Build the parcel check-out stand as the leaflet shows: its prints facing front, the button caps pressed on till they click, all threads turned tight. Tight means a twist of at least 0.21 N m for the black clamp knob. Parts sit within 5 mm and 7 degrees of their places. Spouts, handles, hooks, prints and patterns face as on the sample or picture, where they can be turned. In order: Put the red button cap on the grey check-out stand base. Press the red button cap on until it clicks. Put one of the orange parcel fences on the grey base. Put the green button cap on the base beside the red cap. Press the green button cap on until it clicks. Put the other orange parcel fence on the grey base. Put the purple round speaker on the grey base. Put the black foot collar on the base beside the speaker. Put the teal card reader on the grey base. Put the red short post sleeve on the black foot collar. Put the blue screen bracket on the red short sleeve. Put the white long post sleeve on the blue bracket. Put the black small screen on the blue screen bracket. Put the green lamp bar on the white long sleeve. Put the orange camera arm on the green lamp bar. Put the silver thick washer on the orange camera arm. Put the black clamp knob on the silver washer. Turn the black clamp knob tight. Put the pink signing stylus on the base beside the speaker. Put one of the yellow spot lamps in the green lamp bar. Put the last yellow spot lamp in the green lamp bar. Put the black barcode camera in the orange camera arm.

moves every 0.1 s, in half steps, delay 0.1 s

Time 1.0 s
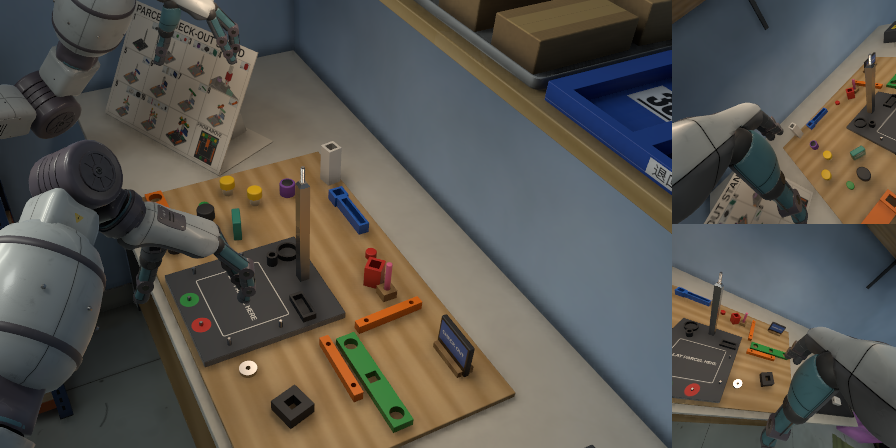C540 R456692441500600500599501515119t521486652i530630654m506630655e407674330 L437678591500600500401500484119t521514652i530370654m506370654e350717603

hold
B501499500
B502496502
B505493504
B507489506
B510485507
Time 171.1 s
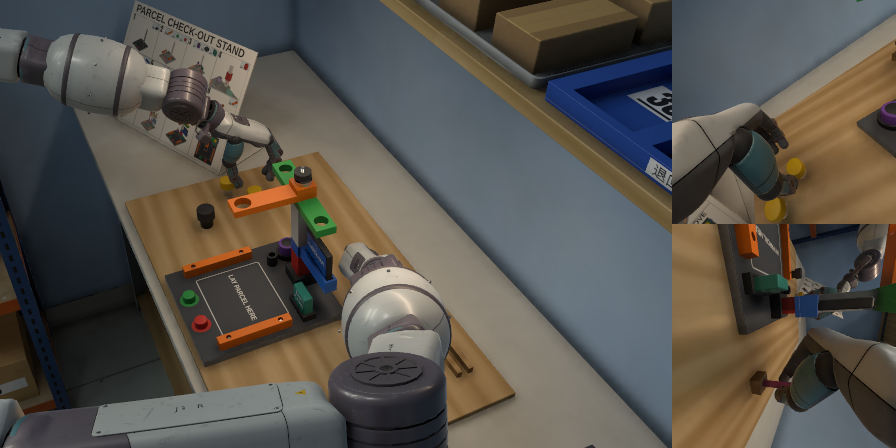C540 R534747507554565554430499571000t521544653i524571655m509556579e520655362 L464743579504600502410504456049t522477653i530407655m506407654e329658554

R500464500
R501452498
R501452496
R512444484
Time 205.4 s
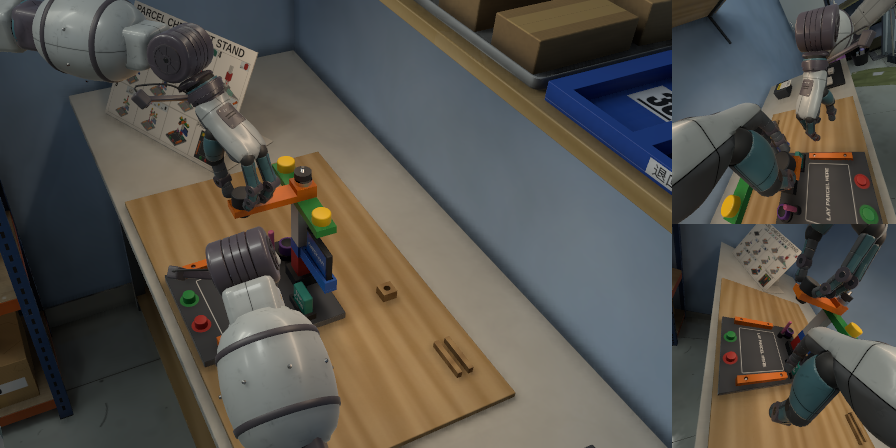C540 R475729464500600499515501599038t521518653i521598654m509554593e504718338 L467696503504600498416504555031t521469653i530418654m506417654e338647555

Lt500501500i500499500m500499500
Lt500502500i500498500m500497500
Lt500506500i500493500m500493500
Lt500508500i500491500m500491500
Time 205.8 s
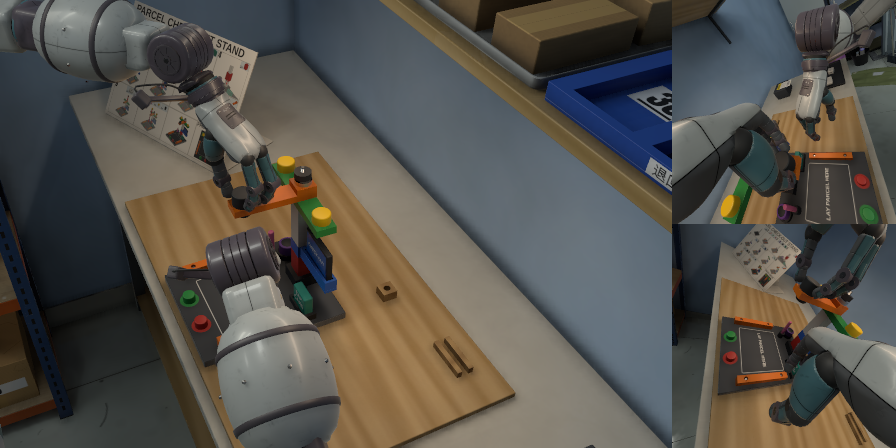C540 R476729464500600499515501599038t521518653i521598654m509554593e504718338 L467696504504600498416504555035t521470653i530416654m506415654e338647555

Lt500506500
Lm500497500
hold
L500498500
L501480498
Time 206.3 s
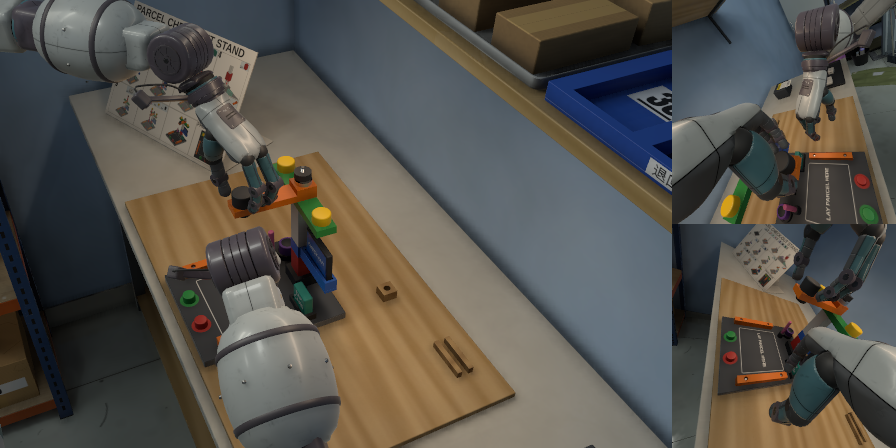C540 R476729464500600499515501599038t521518653i521598654m509554593e504718338 L467696503504600498416504555049t521477653i530408654m506407654e338647555

L500454500i500499500e503482500
L491430508t500504500i500496500m500496500e492478497
L475416519t500505500i500494500m500495500
L458416533502500501500
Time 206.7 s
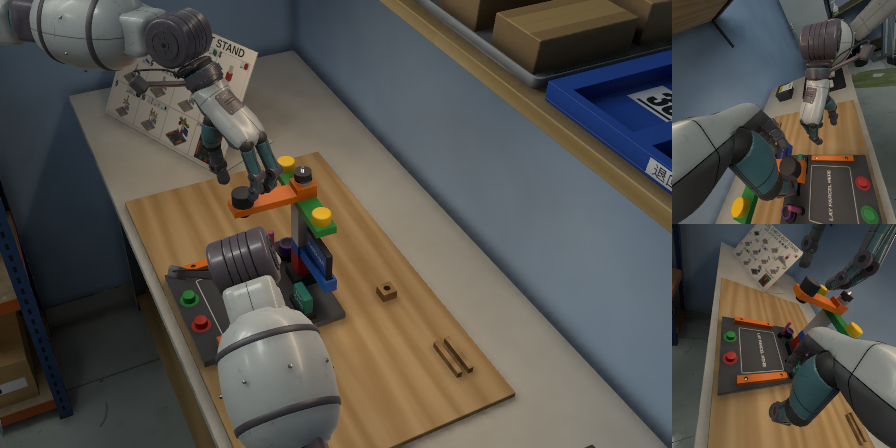C540 R476729464500600499515501599038t521518653i521598654m509554593e504718338 L467688504504600498416504555051t521478653i530406655m506406655e337644555

L448422546500500503500
L446430552500500503500
L449440551502500504500
L455456541503500505500
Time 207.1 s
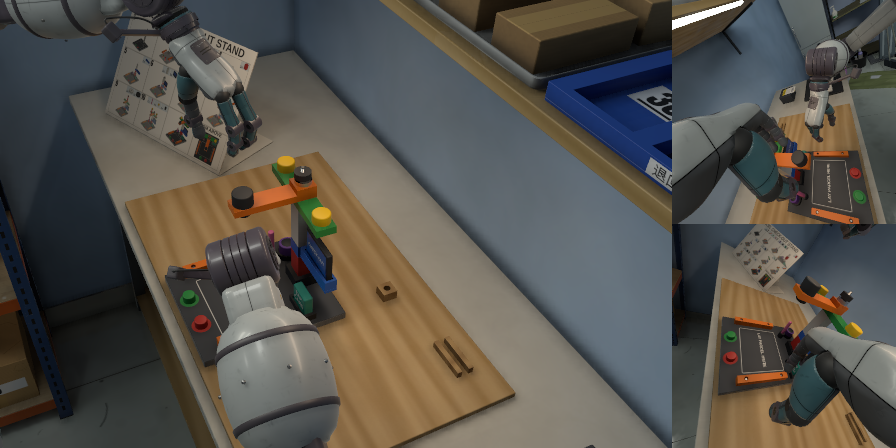C540 R475729464500600499515501599038t521518653i521598654m509554593e504718338 L456671513503600499416504555059t521482653i530402654m506402655e328644553

L466470527
L482484513502500504500
hold
hold
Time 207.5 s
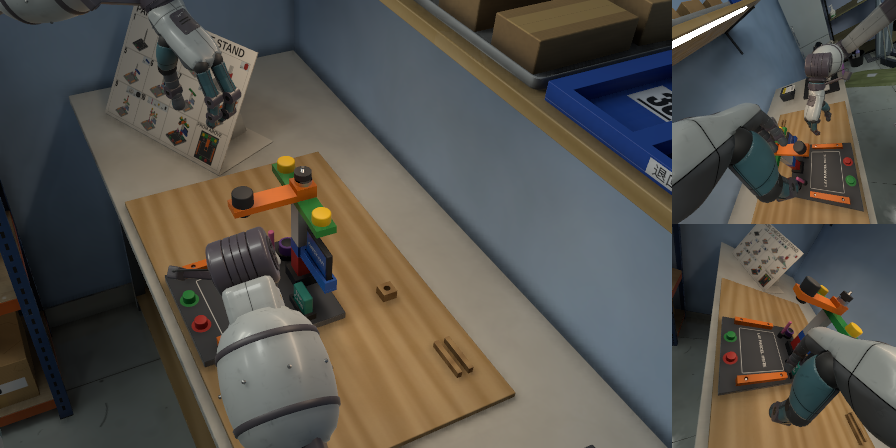C540 R475729464500600499515501599038t521518653i521598654m509554593e504718338 L449663519501600500416501555060t521482653i530402654m506402655e324645552

hold
R499486482500506500500
R501468460500512500500t500496500i500503500
R501450437500518500500t500493500i500507500
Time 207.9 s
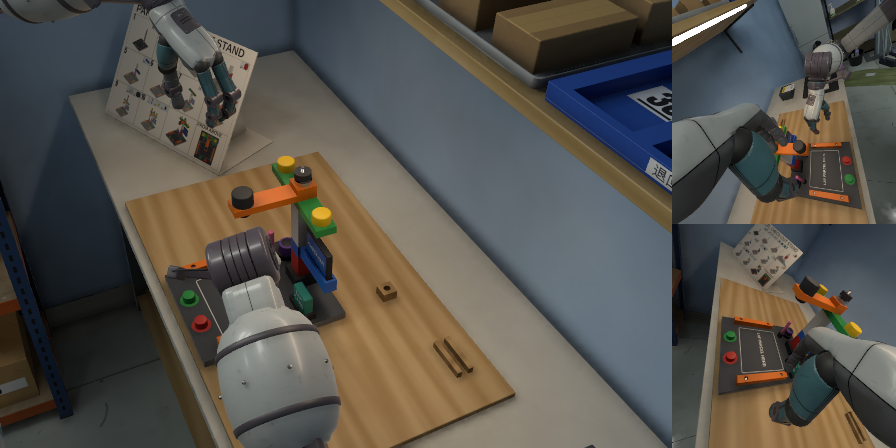C540 R476728463500600499517501599038t521518653i521598654m509554593e504717337 L449663519500600501416500555060t521482653i530402654m506402655e324645552

R500438423500522500500t500490500i500509500
R502434417500522500500t500493500
R503436423500520500500
R502450440500518500500
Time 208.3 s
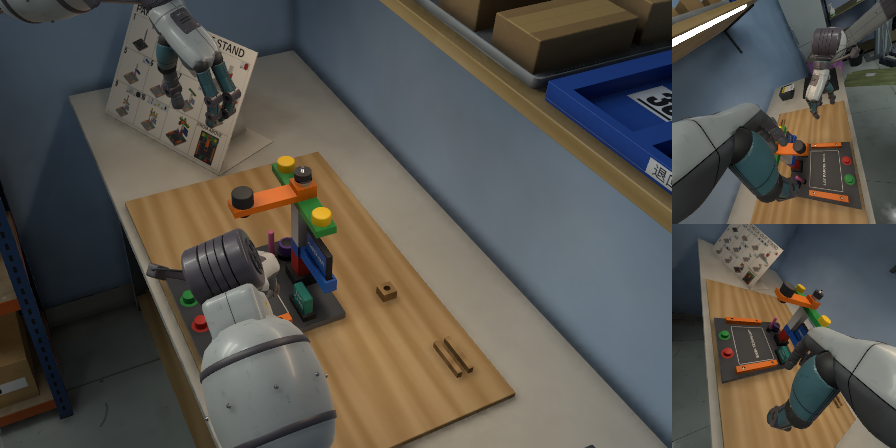C540 R476715448500600500531500595051t521509653i521607655m509554593e506713328 L449663519501600501416500555060t521482653i530402654m506402655e324645552

R500466459497514500500
R501484480
hold
hold
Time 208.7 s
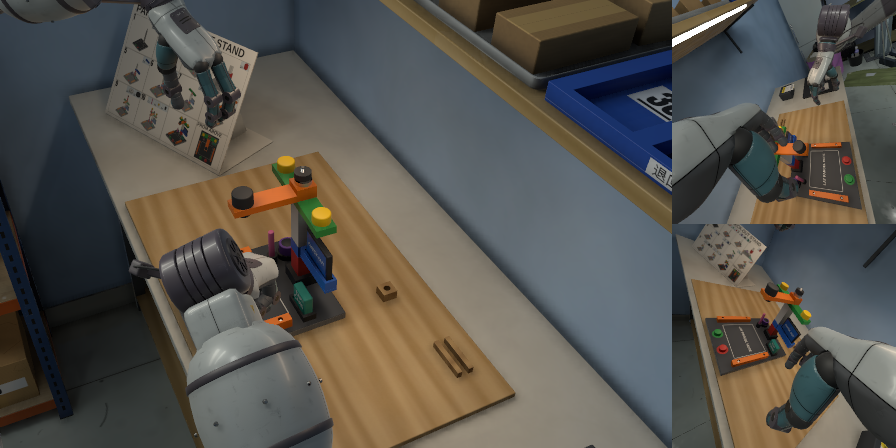C540 R476708438500600500541500591053t521508653i521608654m509554593e508708323 L449663519501600501416500555060t521482653i530402654m506402655e324645552

R500500500500500500500
hold
L498500499
hold
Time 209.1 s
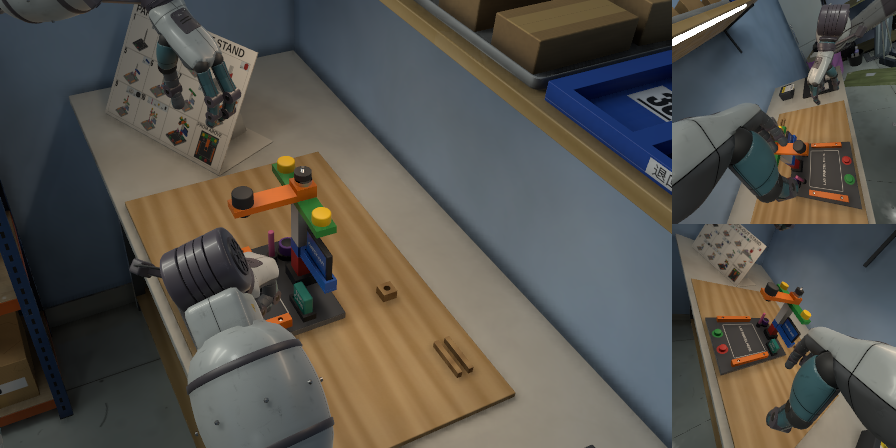C540 R476708438500600500541500591053t521508653i521608654m509554593e508708323 L449663519500600501416500555060t521482653i530402654m506402655e324645552

hold
hold
hold
hold
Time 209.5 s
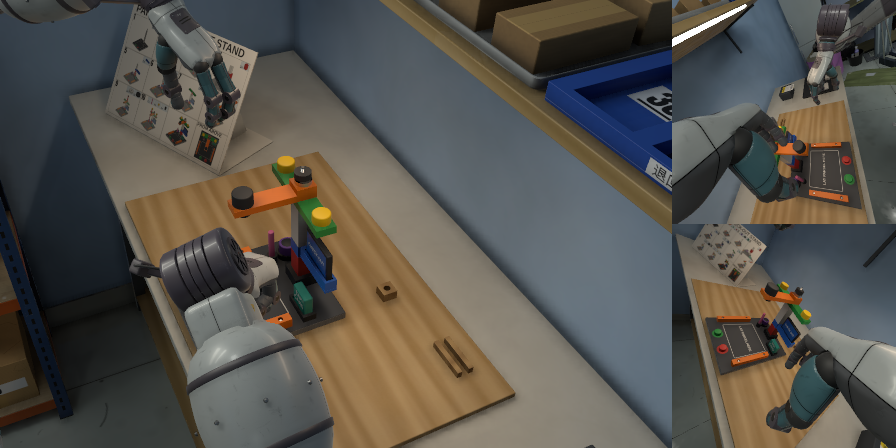C540 R476708438500600499541500591053t521508653i521608654m509554593e508708323 L449663519500600501416500555060t521482653i530402654m506402655e324645552

hold
hold
hold
hold
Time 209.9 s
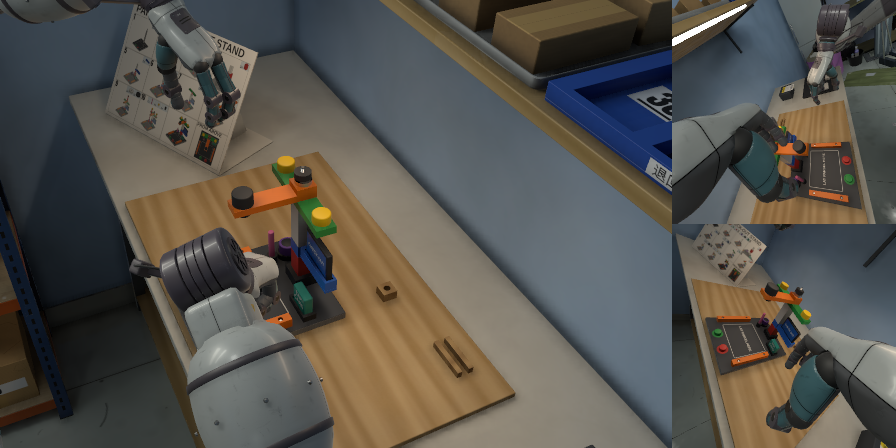C540 R476708438500600499541500591053t521508653i521608654m509554593e508708323 L449663519500600501416500555060t521482653i530402654m506402655e324645552

done
